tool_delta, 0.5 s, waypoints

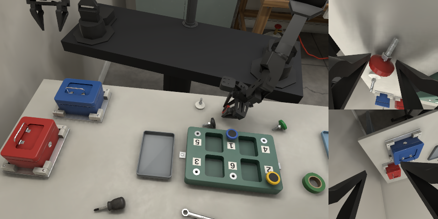R -413 515 795, -3 84 -55, 99 -6 -15, 66. L 252 732 583, -45 88 17, -28 4 -96, 48. Camera 748, 2 78 62, 100 -2 0

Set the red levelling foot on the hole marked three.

R500500500 L503502500497571502500
